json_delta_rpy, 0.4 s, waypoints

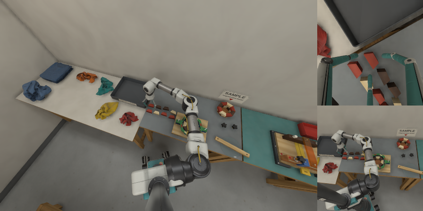R 642 -48 42, 0 0 -100, 2 -100 0, 84, tips 0 -49 199, 41 24 200, -42 24 200. Base. Camera 56 -18 1042, 49 -9 -87, -19 -98 0

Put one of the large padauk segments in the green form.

{"arm": {"position": {"x": 1.3, "y": -0.2, "z": -16.2}, "rotation": {"roll": 0.1, "pitch": -0.1, "yaw": 0.0}, "grip": 0.41, "thumb": {"thumb_x": 0.0, "thumb_y": 8.0, "thumb_z": 0.0}, "index": {"index_x": -7.0, "index_y": -4.0, "index_z": 0.0}, "middle": {"middle_x": 8.0, "middle_y": -4.0, "middle_z": 0.0}}, "base": {"forward": -0.1, "left": 0.0, "turn_left": 0.0}}
